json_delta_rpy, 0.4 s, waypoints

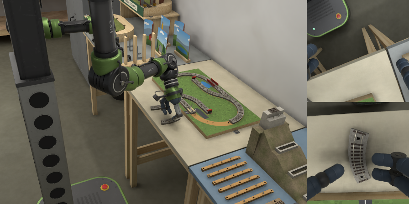R 392 -126 874, 0 -2 -100, -3 100 -2, 35, tips 0 -27 129, 12 26 131, -12 26 131. L 262 270 974, 0 0 -100, 50 87 0, 116, tips 0 67 145, 12 -66 146, -12 -66 146. Base. Camera -168 -1045 1663, 38 74 -55, 90 -43 4

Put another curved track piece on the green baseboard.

{"right": {"position": {"x": 0.5, "y": 0.9, "z": -18.3}, "rotation": {"roll": 0.2, "pitch": -0.2, "yaw": 0.2}, "thumb": {"thumb_x": 0.0, "thumb_y": -0.3, "thumb_z": -0.1}, "index": {"index_x": 0.0, "index_y": 0.1, "index_z": -0.1}, "middle": {"middle_x": 0.0, "middle_y": 0.6, "middle_z": -0.1}}, "left": {"position": {"x": 0.1, "y": 0.0, "z": 0.0}, "thumb": {"thumb_x": 0.0, "thumb_y": -0.2, "thumb_z": 0.1}, "index": {"index_x": 0.0, "index_y": 0.2, "index_z": 0.0}}, "base": {"forward": -0.1, "left": 0.0, "turn_left": 0.0}}
